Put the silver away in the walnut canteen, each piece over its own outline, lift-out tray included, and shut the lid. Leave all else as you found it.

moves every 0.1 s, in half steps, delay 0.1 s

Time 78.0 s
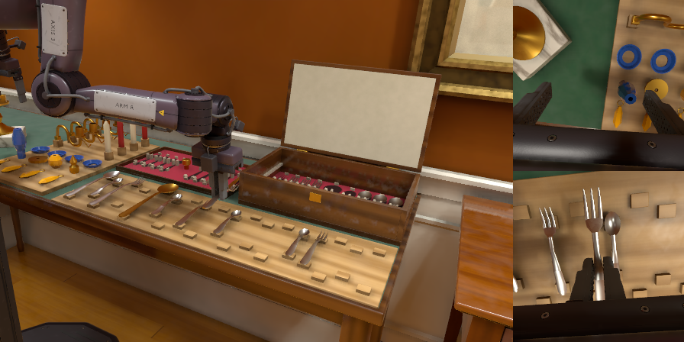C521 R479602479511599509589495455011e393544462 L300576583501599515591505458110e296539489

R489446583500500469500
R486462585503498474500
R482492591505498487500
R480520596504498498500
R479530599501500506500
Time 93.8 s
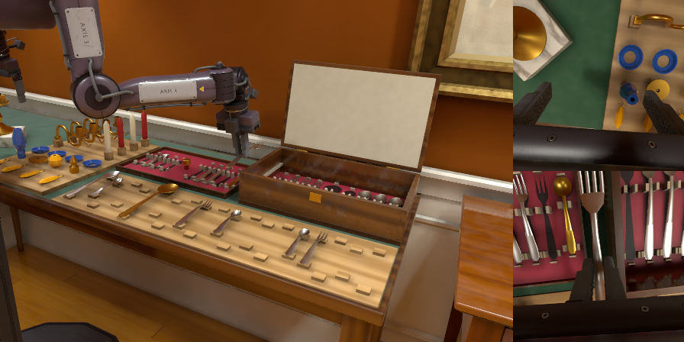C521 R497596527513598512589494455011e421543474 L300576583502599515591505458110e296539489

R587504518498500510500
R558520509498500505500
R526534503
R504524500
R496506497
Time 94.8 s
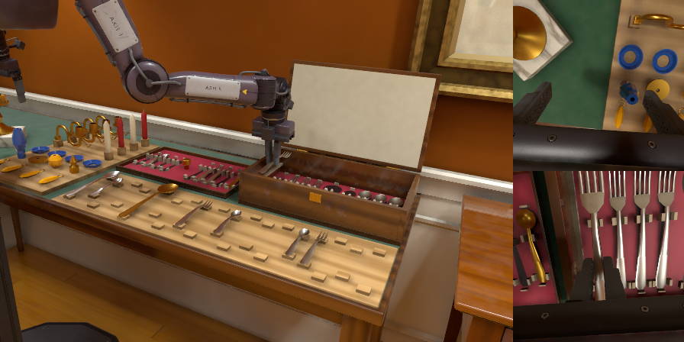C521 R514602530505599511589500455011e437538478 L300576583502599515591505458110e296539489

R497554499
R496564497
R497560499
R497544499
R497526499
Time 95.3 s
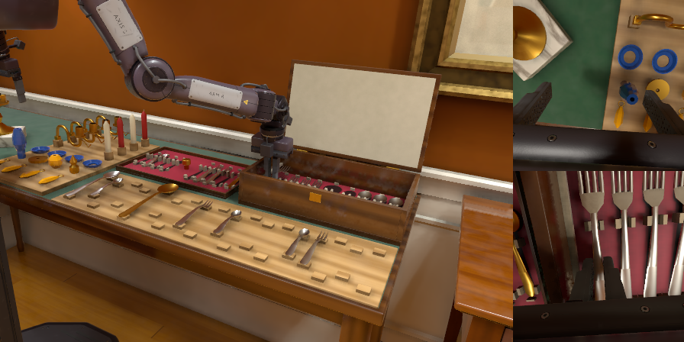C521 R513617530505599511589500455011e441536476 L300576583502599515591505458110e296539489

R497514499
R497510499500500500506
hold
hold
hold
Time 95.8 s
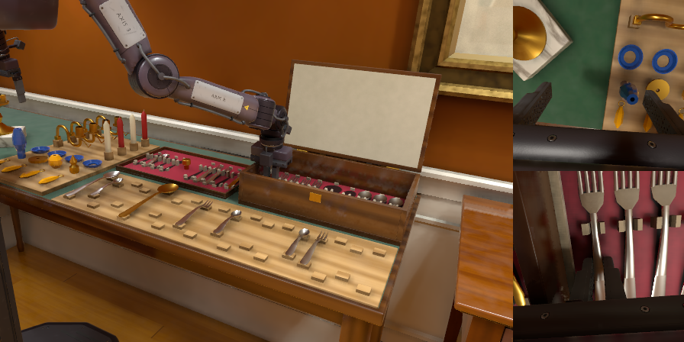C521 R513620530505599511589500455011e442536477 L300576583502599515591505458110e296539489

hold
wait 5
R496498500
hold
hold
R497472499
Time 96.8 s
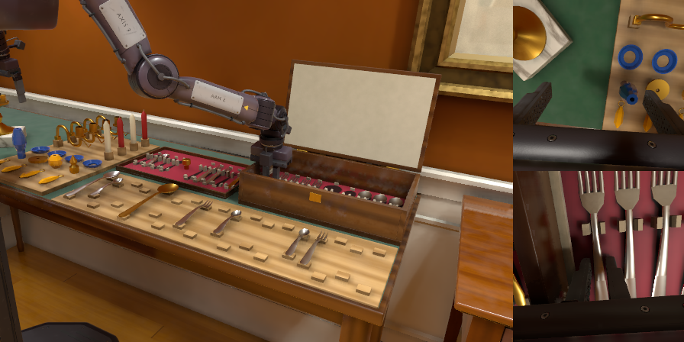C521 R513620530505599511589500455017e442536477 L300576583502599515591505458110e296539489

R496444500500500500513
R496418500
R497402499
R500394500501500497500
R496400497503500496500
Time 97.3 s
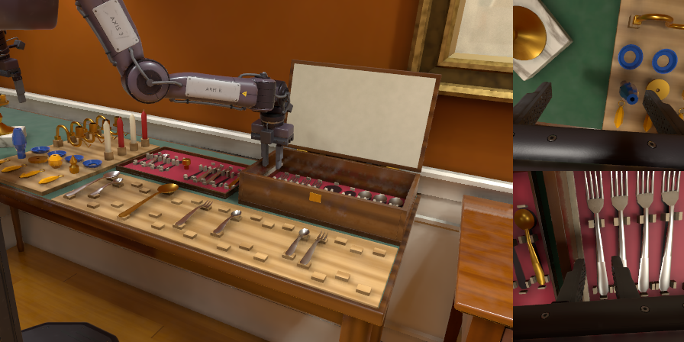C521 R513598530506599511589499455030e436538479 L300576583502599515591505458110e295539489

R488426475505500493500
R477460449505500487500
R468494426505500482500
R462518414506500479500
R461530410504500480500
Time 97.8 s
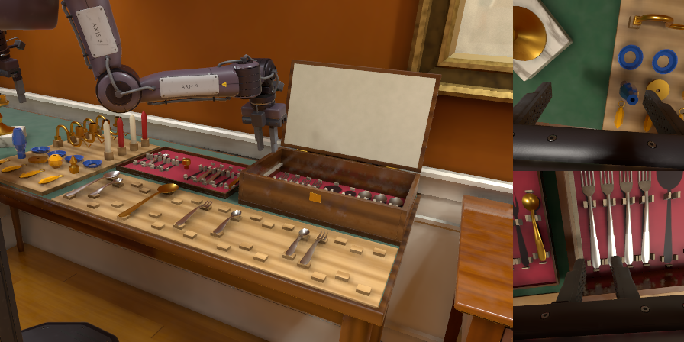C521 R507590516520597516589489455030e419544471 L300576583502599515591505458110e296539489

R461530410500500482500
R461532410497502486500
R459532411496502493500
R454534411494500505500
R454536411494500519500e472500507
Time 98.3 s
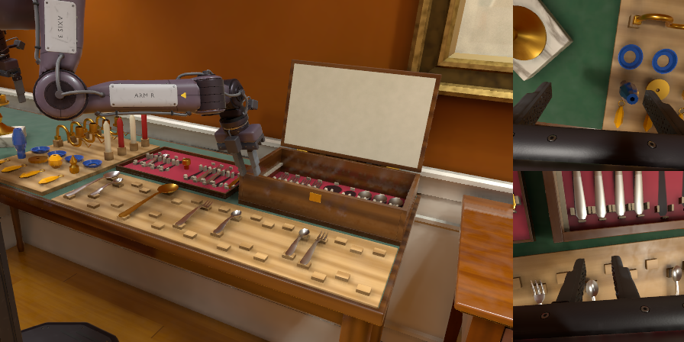C521 R495599491528595513587481455030e402542447 L300576583502599515591505458110e295539489

R453540414493500528500e492508542
R452538416497500530500e506512557
R458532432499500525500e509510547
R469522451499500516500e508506534
R483510475e503502521
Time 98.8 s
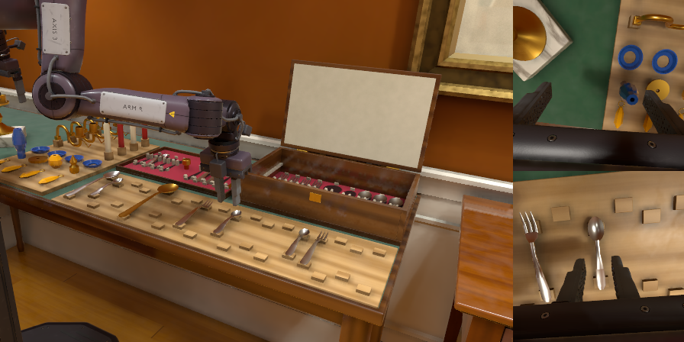C521 R484608471507599511589499455030e402544458 L300576583502599515591505458110e296539489

R494502492499500503500e503500510
R497500499
hold
hold
hold
hold
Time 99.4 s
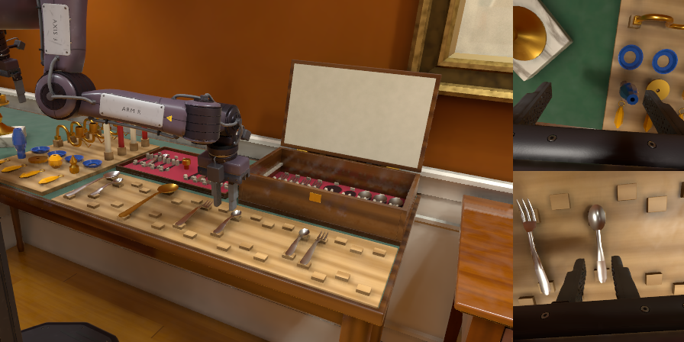C521 R484609470505599510589500455030e402544459 L300576583502599515591505458110e296539489

R499498498
R501498497
hold
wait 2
R499524498
R499550498
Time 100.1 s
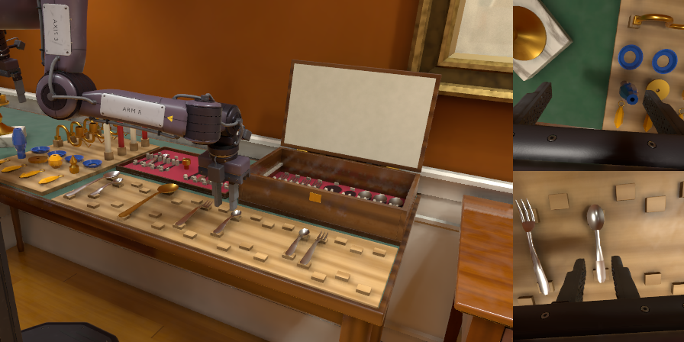C521 R484609470506599511589500455030e402544456 L300576583502599515591505458110e296539489

R498552496
R498538496502500499479
R499520498
R498508501
hold
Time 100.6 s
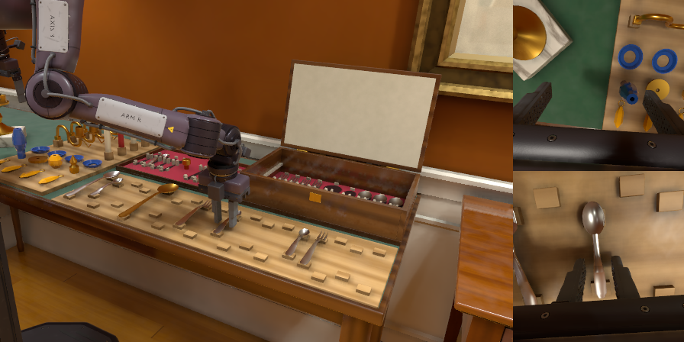C521 R484620470505599511589500455030e402543449 L300576583502599515591505458110e296539489

hold
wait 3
R499498498500500500497
R499498498500500500497
R497498499500500500497
R497498499500500500497
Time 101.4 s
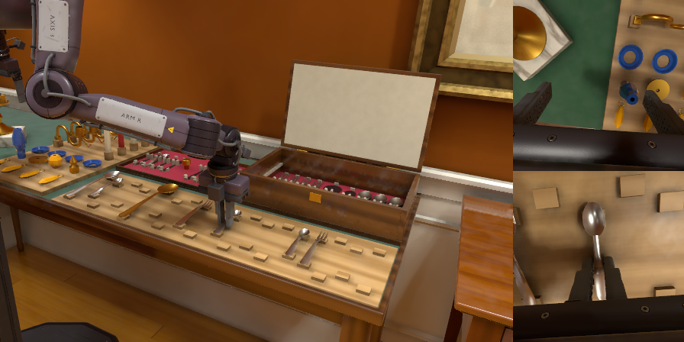C521 R484620470505599511589500455012e402543449 L300576583502599515591505458110e296539489

R497498499500500500497
R499498498500500500505
R498498501
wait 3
R498474496499500498500
R496450502498500496500
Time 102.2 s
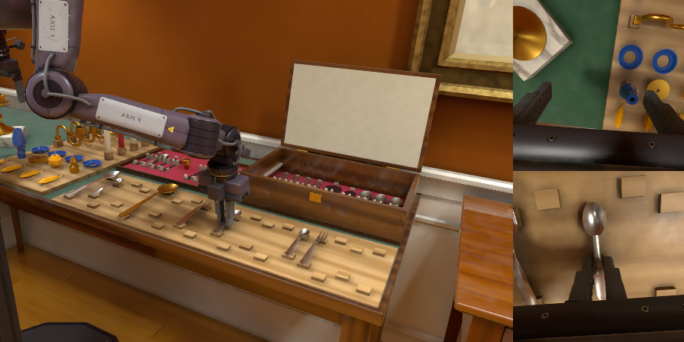C521 R484618470506599511589500455012e402543450 L300576583502599515591505458110e296539489

R485446525497500488500
R472454552496500482500
R460468573497500479500
R453484585498500483500
R446496591
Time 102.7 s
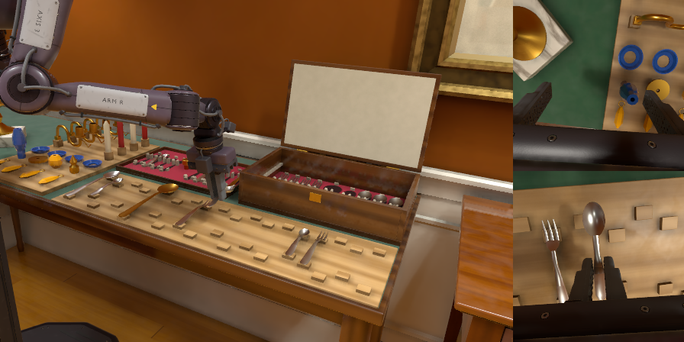C521 R476608486520598507588485455012e390538440 L300576583502599515591505458110e295539489

R445502592
R445504592503500505500
R445502592504500507500
R443500593504498509500
R442500591505498511500
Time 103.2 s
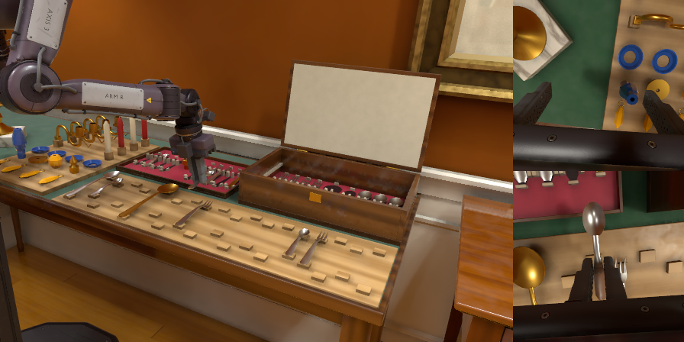C521 R461608511516598509589489455012e396539439 L300576583502599515591505458110e296539489

R443502593507500510500
R445502592506500508500
R446502591504500509500
R446500589504500507500
R444500590502500504500
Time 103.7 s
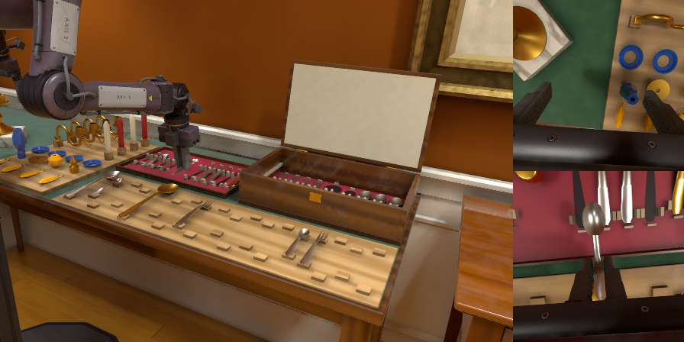C521 R446609537508599513589499455012e402543450 L300576583502599515591505458110e296539489

R446502589499500503500
R446502589499500503500
R446502589499500503500
R447506588
R448508585498500501500
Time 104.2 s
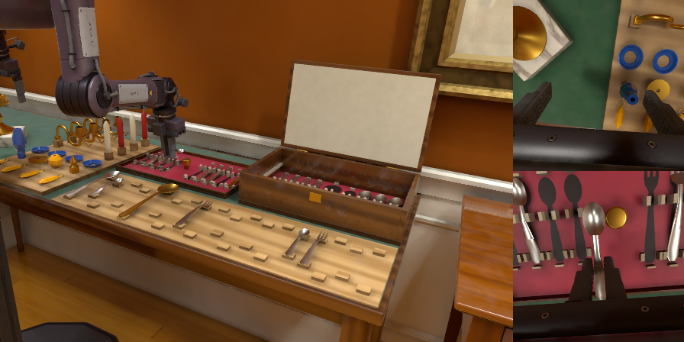C521 R431611563506599511589500455012e410545468 L300576583502599515591505458110e296539489

R458506569
R470504548
R483502524
hold
hold
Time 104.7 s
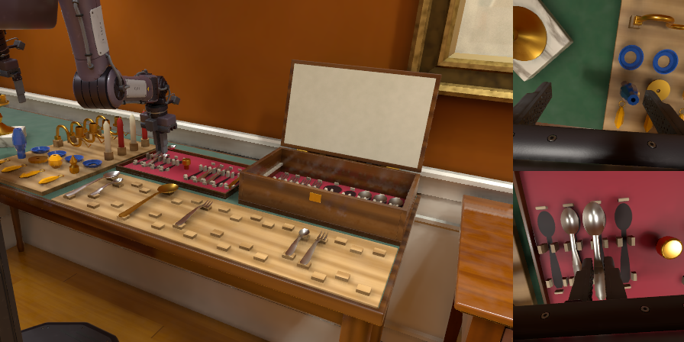C521 R424612575506599511589499455012e411544480 L300576583502599515591505458110e296539489

hold
R501498497
hold
R501512497
R503536496
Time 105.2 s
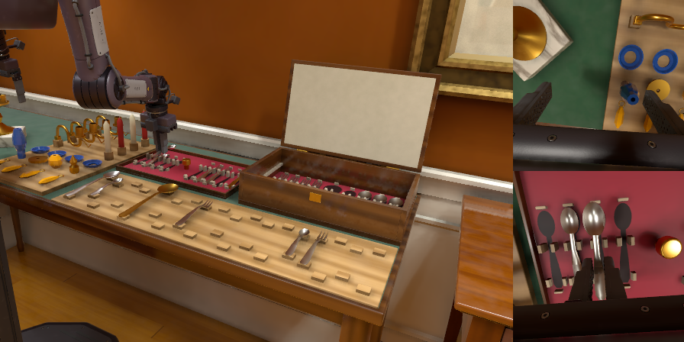C521 R424613574506599511589500455012e411544480 L300576583502599515591505458110e296539489

R503544496
R501534497
R499522498
R499514498
R499506498500500500510
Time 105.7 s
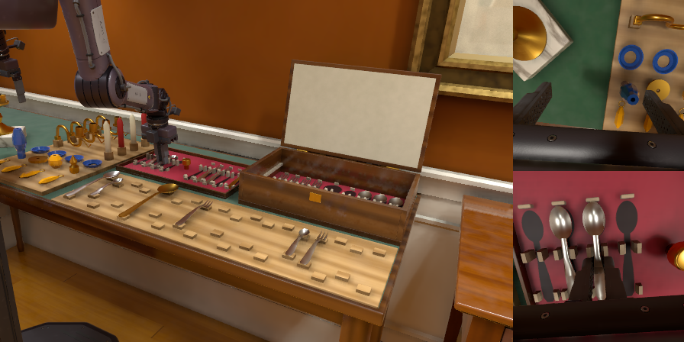C521 R424622574506599511589500455012e411543481 L300576583502599515591505458110e296539489

R499502498500500500508
hold
hold
hold
hold
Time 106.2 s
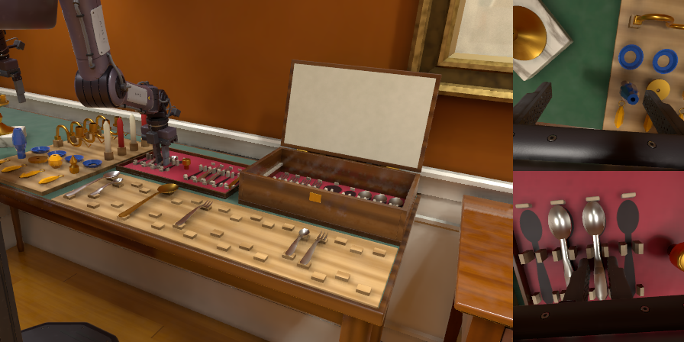C521 R424623574506599510589500455020e411543482 L300576583502599515591505458110e296539489

R501498497
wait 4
R503500496
hold
hold
hold
R501476497
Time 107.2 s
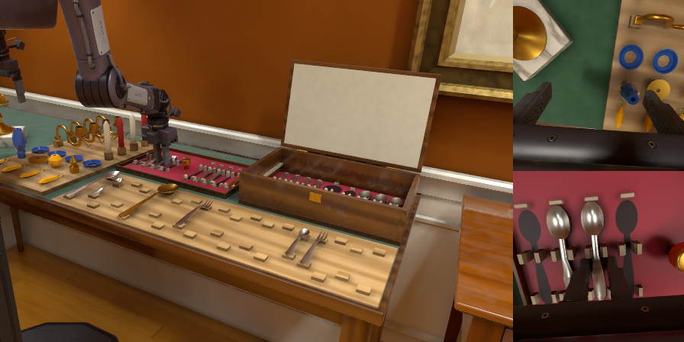C521 R425623574506599511589500455020e411543481 L300576583502599515591505458110e296539489

R499452494501500502510
R492442479503500501500
R482446460
R470466434504500498500
R461488416505500497500
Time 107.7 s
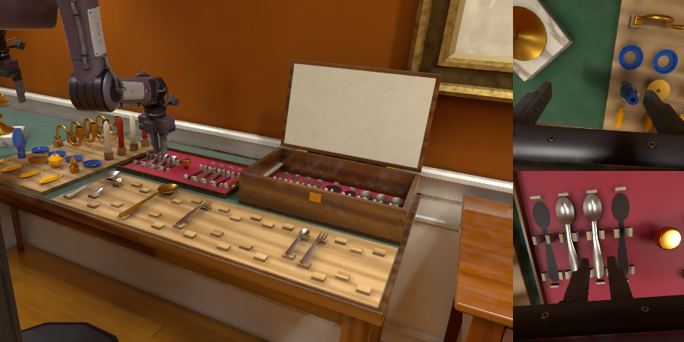C521 R422610568506599512589501455030e410545469 L300576583502599515591505458110e296539489

R460498408505500497500
R460498408504500498500
R460498408
R460498408
R457500407
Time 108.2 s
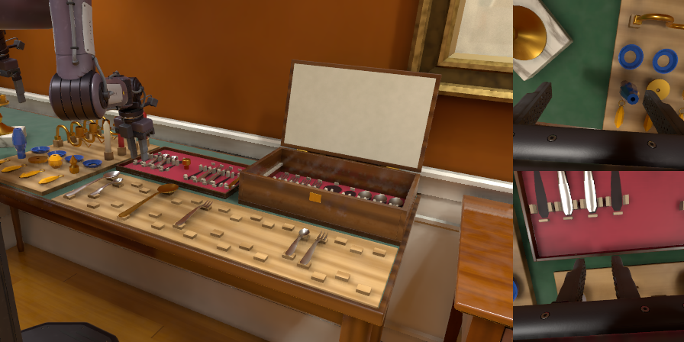C521 R410609543507599516589500455030e414541443 L300576583502599515591505458110e296539489

R457500407496500502500
R459498407495500503500
R461498410495500503500
R468500426495500503500
R476500447
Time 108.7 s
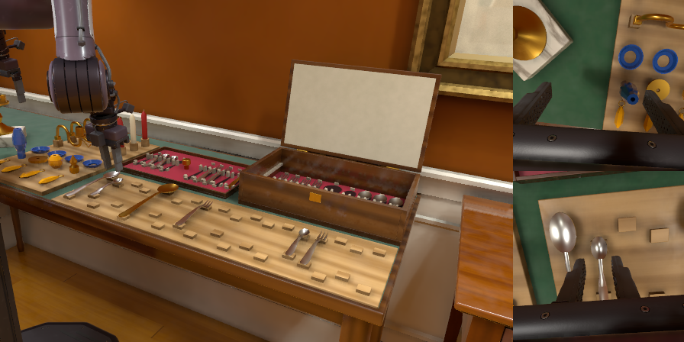C521 R399609519506599512589501455030e423532428 L300576583502599515591505458110e296539490

R487500473
R496498493
hold
hold
hold
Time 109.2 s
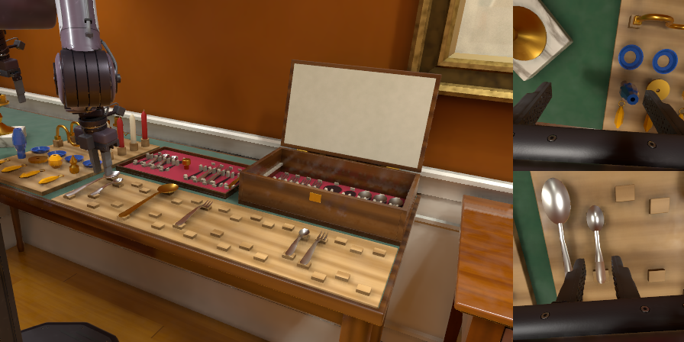C521 R397609514505599511589501455030e425531427 L300576583502599515591505458110e296539489

hold
R499500498
R498502501
hold
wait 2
R500524496499500498500
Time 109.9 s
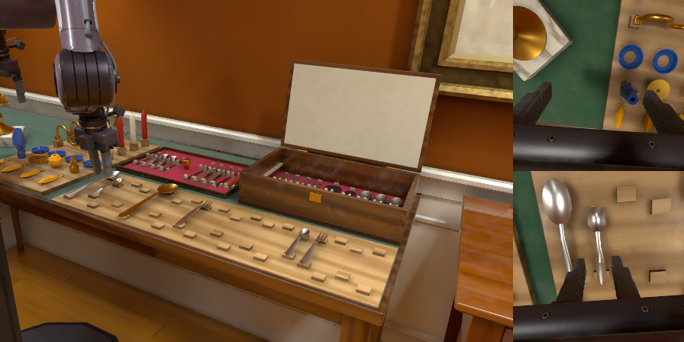C521 R397609514505599511589501455030e425531427 L300576583502599515591505458110e296539489

R500548496
R501550497
R499538498500500500479
R498522496
hold
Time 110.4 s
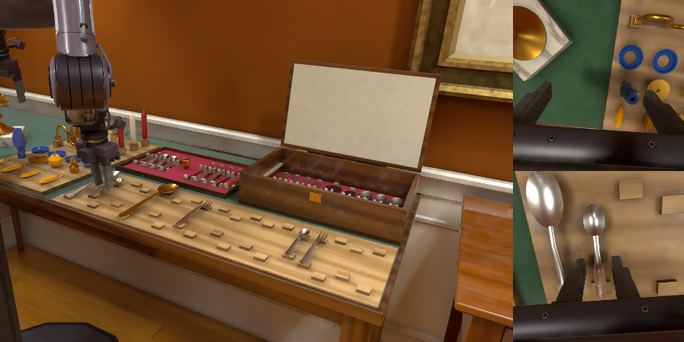C521 R397620514506599510589499455030e421533429 L300576583502599515591505458110e296539489

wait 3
R499500498
hold
R499500498500500500497
hold
hold
R500476500
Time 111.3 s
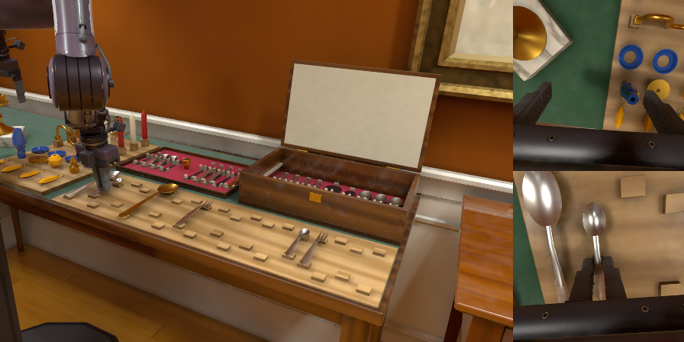C521 R397620514506599511589499455012e421533429 L300576583502599515591505458110e296539489

R501450502
R503436519504500500500
R506436539506500499500
R512452570508500498500
R514474593508500498500
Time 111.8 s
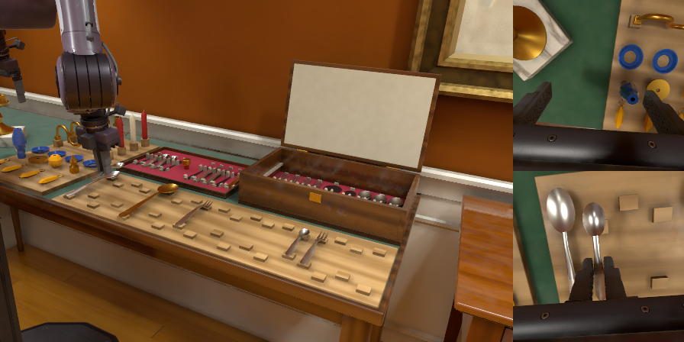C521 R398606520506599514589501455012e425534432 L300576583502599515591505458110e296539489

R515484604506500499500
R516488601504500500500
R515490599
R515490599
R517490599
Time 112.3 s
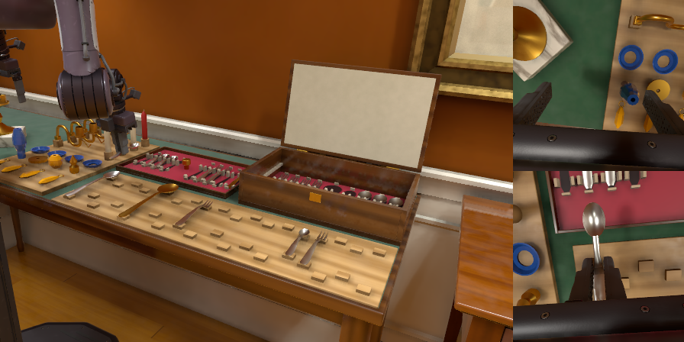C521 R402603549507598518589502455012e415543453 L300576583502599515591505458110e296539489

R517490599498500501500
R517494599494500501500
R515500595492500502500
R513518581494500501500
R509534560496500500500
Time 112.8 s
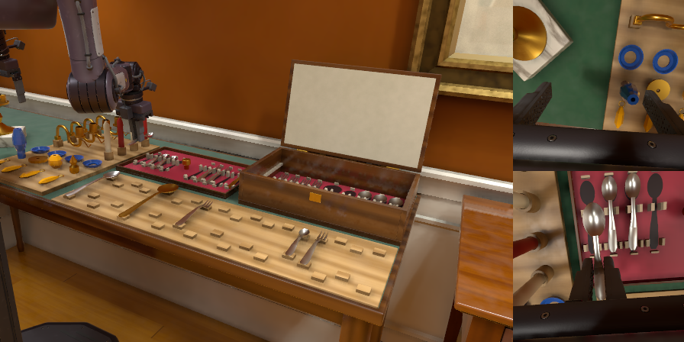C521 R407602576506599513589501455012e409544481 L300576584502599515591505458110e296539489

R506544530
R503544505500500500500
R502528495
hold
hold
